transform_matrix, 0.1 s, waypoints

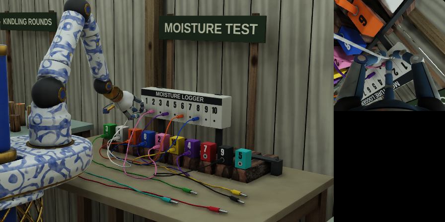R 604 114 977, 84 5 -54, 52 26 82, 20, tips 0 -18 146, 16 9 147, -15 9 146. Base. Camera -921 -1345 1364, 75 64 -18, 65 -76 1
matrix: -0.178 0.517 0.837 0.604 0.965 0.257 0.046 0.114 -0.192 0.816 -0.545 0.977; gripper: 0.020; thumb: 0.000 -0.018 0.146; index: 0.016 0.009 0.147; middle: -0.015 0.009 0.146
base: 0.000 0.000 0.000

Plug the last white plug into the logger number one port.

matrix: -0.128 0.416 0.900 0.601 0.974 0.222 0.036 0.115 -0.185 0.882 -0.434 0.978; gripper: 0.011; thumb: 0.000 -0.014 0.146; index: 0.011 0.006 0.147; middle: -0.011 0.007 0.146
